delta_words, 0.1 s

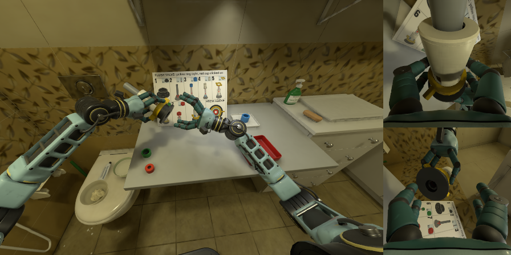R -41 287 425, -93 -19 32, 23 -97 12, 107, tips 19 -62 131, 19 62 131, -19 62 131, -19 -62 131. L -151 289 460, 55 39 74, 53 -85 6, 45, tips 19 31 130, 19 -30 130, -19 -44 131, -19 44 131. Base. Head -11 41. Camera 1322, 0 66 75, 100 0 0

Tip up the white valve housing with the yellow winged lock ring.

R left 2 down 1 tipnear 21 ccw 4 tipleft 9 open 1t500500500i500500500m500500500r500501500 L right 2 up 22 near 1 tipnear 8 ccw 6 tipright 8 close 15t500482496i500530489m500543489r500458489 B500500500
